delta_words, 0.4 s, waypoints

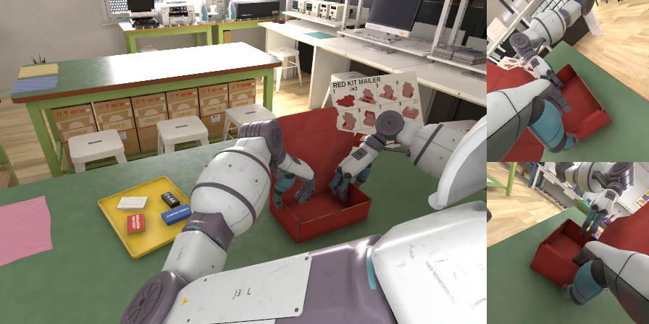R 328 657 858, -10 99 0, -90 -9 -42, 4, tips 22 47 151, 30 72 153, 6 72 153. L 131 595 751, -10 99 10, -91 -5 -42, 50, tips 21 -23 153, 30 -93 154, 6 -93 154. Base. Camera 685, 0 53 85, 100 1 0

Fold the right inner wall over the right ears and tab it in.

R down 5 tipaway 0 close 4t500504499i500499501m500496499 L right 18 up 51 near 9 tipaway 4 cw 1 tipright 9 open 1t500500500i500500500m500500500 B500500500
